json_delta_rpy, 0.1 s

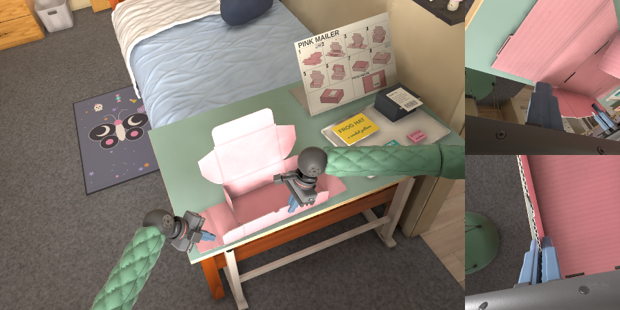R 741 3 54, 0 33 -95, 100 3 1, 3. L 753 275 47, -2 -62 -79, 49 -69 53, 0. Base. Camera 123 327 1129, 64 -16 -75, -36 -93 -10

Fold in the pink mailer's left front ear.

{"right": {"grip": 0.00}, "left": {"position": {"x": -11.2, "y": -3.9, "z": -1.4}, "rotation": {"roll": 3.9, "pitch": -5.8, "yaw": -4.9}}}
